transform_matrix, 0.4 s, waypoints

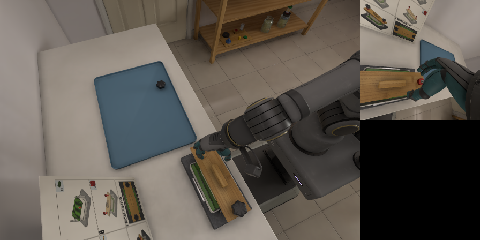R 475 -31 167, -19 15 -97, 76 -61 -24, 55, tips 12 6 104, 20 73 105, 5 73 106. Base. Camera 631 92 674, -20 -45 -87, -92 38 1
matrix: 0.625 0.758 -0.187 0.475 0.780 -0.606 0.153 -0.031 0.002 -0.241 -0.970 0.167; gripper: 0.055; thumb: 0.012 0.006 0.104; index: 0.020 0.073 0.105; middle: 0.005 0.073 0.106
base: 0.000 0.000 0.000

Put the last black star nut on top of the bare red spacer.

matrix: -0.082 0.988 -0.133 0.484 0.997 0.081 -0.013 -0.101 -0.002 -0.134 -0.991 0.164; thumb: 0.012 0.006 0.105
